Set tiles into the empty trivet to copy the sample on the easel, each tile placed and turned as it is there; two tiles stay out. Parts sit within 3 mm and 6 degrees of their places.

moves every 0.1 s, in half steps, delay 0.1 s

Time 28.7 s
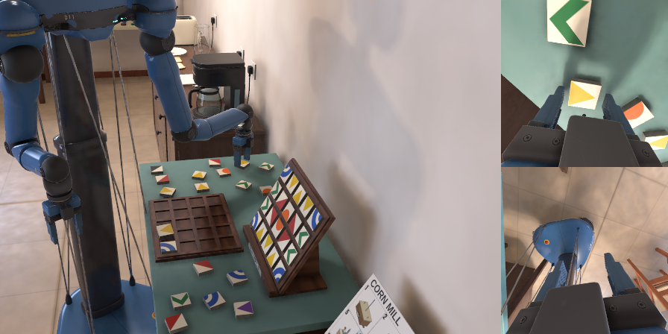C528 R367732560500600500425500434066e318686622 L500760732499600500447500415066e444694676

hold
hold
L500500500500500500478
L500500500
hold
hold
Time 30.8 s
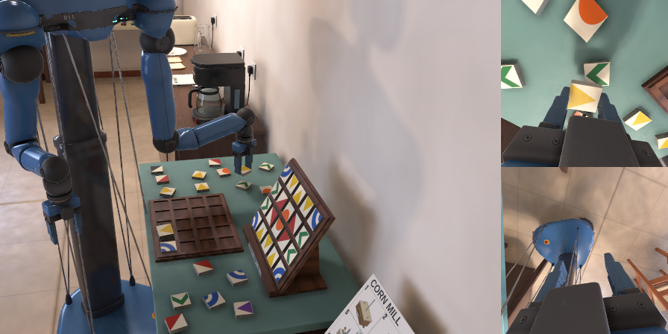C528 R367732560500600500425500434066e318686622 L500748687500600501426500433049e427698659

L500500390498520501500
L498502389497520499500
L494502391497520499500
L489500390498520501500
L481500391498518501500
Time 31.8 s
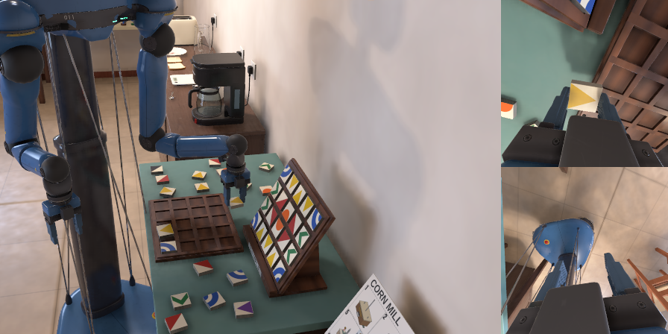C528 R367732560500600500425500434066e318686622 L490748628500600501406500465049e417697662

L468508401498518501500
L473510408498516501500
L480512426498514501500
L487510449498510501500
L494506474
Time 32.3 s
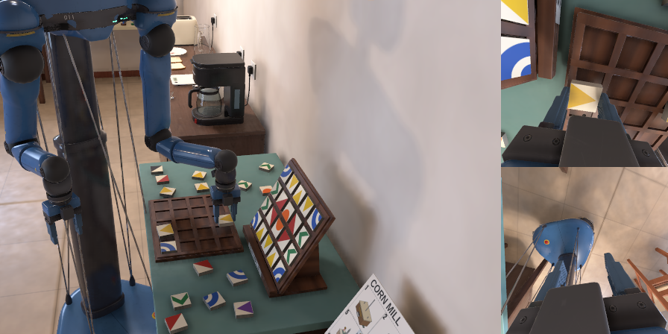C528 R367733560500600500425500434066e318686622 L484751609500600501403500477049e423698661

L499502492
L499500498
hold
L500500500
L502510499
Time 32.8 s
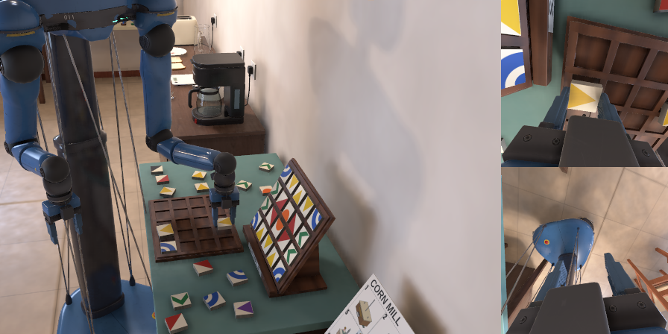C528 R367732560500600500425500434066e318686622 L484751608500600500403500477049e423698661

L502520499500502500500
L502522499
L500520500
L500514500
L500510500
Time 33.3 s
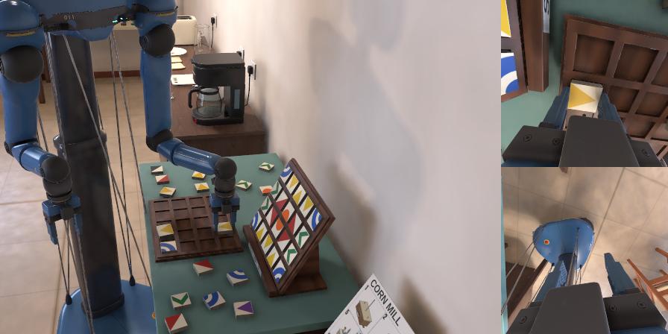C528 R367732560500600500425500434066e318686622 L484756608500600500402500478049e424698661

L500506500
L500504500500500500510
L498502501500500500506
hold
hold
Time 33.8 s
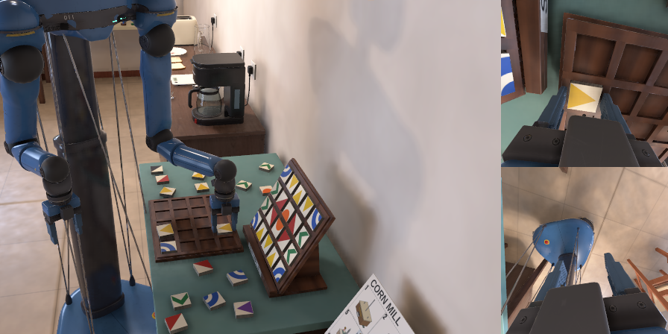C528 R367733560500600500425500434066e318686622 L484758608500600500402500478055e423698661

L500496500
L500484500
L498472501500498500500
L489468498500488500500
L473470496500474500511
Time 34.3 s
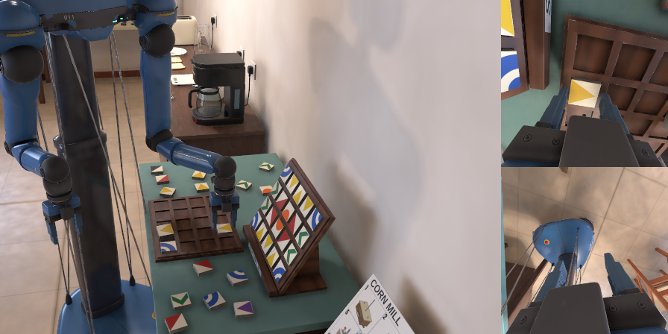C528 R367732560500600500425500434066e318686622 L483752608500600500403500474055e423698661

L457476495500458500500
L446484493500446500500
L437490492500440500500
L432494492501436502500
L432496492501432502500
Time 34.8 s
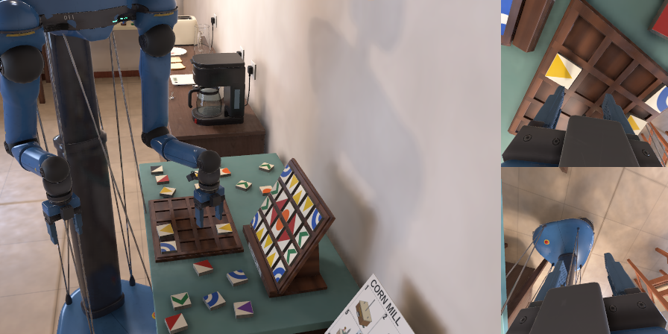C528 R367732560500600500425500434066e318686622 L467748606500600500428500431066e418697669

L432498490500432500500
L432500490500434500500
L432502492498434501500
L432500492498432501500
L432500490498432501500
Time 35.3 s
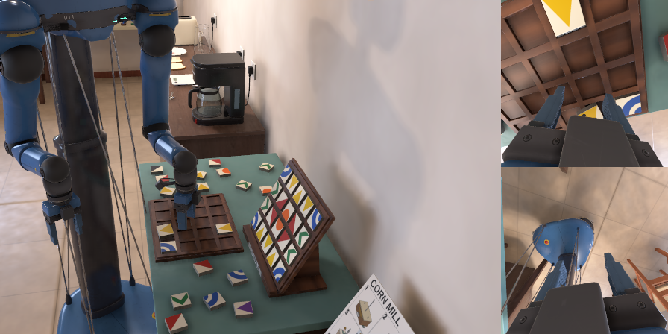C528 R367732560500600500425500434066e318686622 L447748603501600500491500400066e419695678

L436500491499436503500
L441500493501442502500
L454500492500454500500
L467500493498468501500
L483500496499482503500
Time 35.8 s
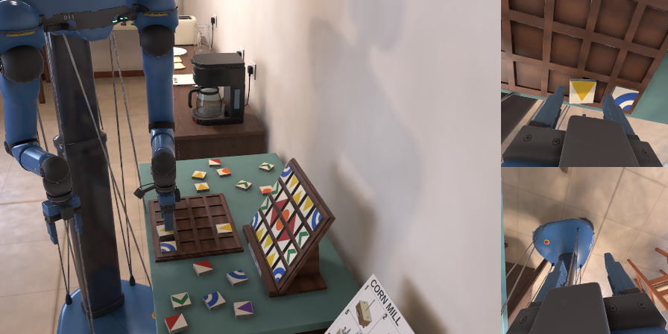C528 R367732560500600500425500434066e318686622 L434748602501600500533500406066e423695681

hold
L500500500
hold
L500502500
L501514502
L499526503
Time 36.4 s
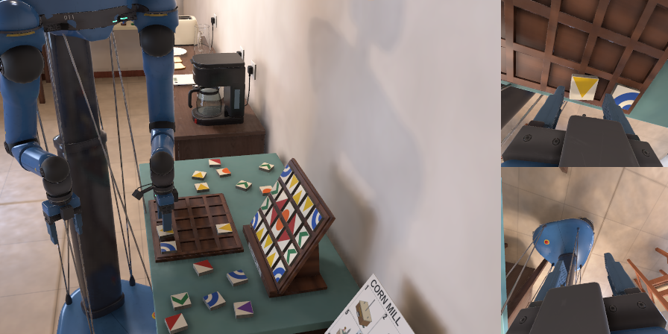C528 R367732560500600500425500434066e318686622 L434749602500600500534500406066e423695681

L499532503
L500530500
L500522500
L500514500
hold
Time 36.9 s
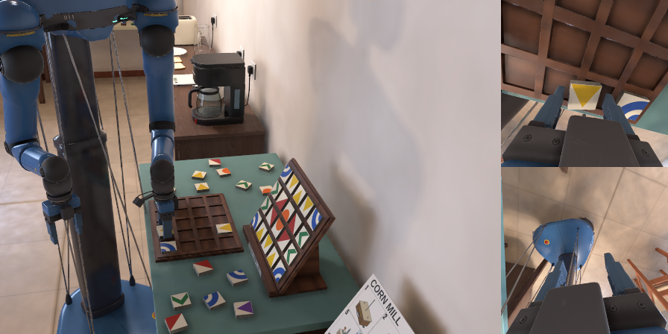C528 R367732560500600500425500434066e318686622 L434756602500600500534500406066e423695681

L500502500
L500500500502500499478
hold
hold
hold
